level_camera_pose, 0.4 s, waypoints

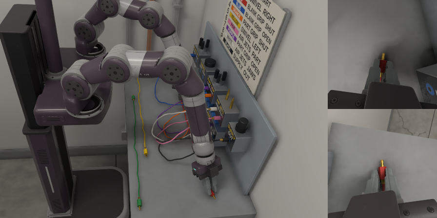R 251 866 576, 28 90 -34, -86 8 -50, 15. L 176 865 1134, 13 89 43, 96 -1 -28, 13. Base. Camera 888, 6 65 76, 100 -9 0
R563716394528590466414508450015 L544716534513589543596499472013 B500500500

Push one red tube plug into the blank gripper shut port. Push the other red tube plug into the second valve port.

R536705391527591470417507445000 L527703531514591539594499467000
